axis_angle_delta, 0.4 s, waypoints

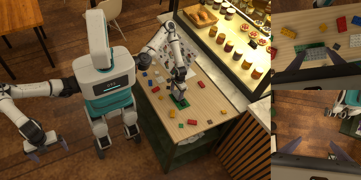R 366 -392 1150, 0 0 -100, 0 100 0, 128. L 129 480 839, 0 -1 -100, -100 -3 0, 95. Base. Camera 873 -158 2146, -56 23 -80, 40 91 -2

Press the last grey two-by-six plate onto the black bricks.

right position: 0.0 0.0 0.0
left position: 0.0 0.1 -0.6; rotation: 0.70 -0.71 -0.12 0.1; gripper: 8.5
base: 0.0 0.0 0.0
